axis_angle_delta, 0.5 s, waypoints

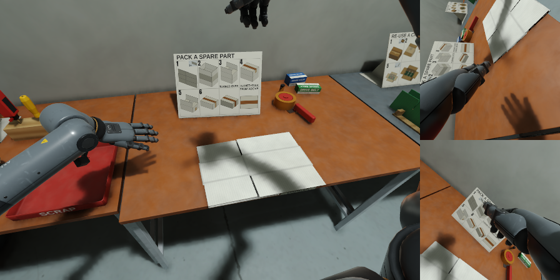R 555 -235 1304, 0 0 -100, 100 0 0, 0, tips 67 95 79, 27 81 105, 6 85 110, -16 79 106. L 611 147 966, 34 16 -93, -28 96 7, 28, tips 58 -103 74, 33 -143 96, 6 -153 101, -22 -144 97. Base. Head -14 46. Camera 129 -20 1443, 68 -17 -72, -25 -97 0

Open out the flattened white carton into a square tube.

right position: -0.1 0.5 0.0; rotation: 0.98 0.15 -0.13 1.9; thumb: 0.0 0.0 0.0; index: 0.0 0.0 0.0; middle: 0.0 0.0 0.0; ring: 0.0 0.0 0.0
left position: -6.7 -9.1 -5.4; rotation: -0.46 0.63 -0.63 31.9; gripper: 2.8; thumb: 0.0 -0.1 0.0; index: 0.0 0.0 0.1; ring: 0.0 0.0 0.0
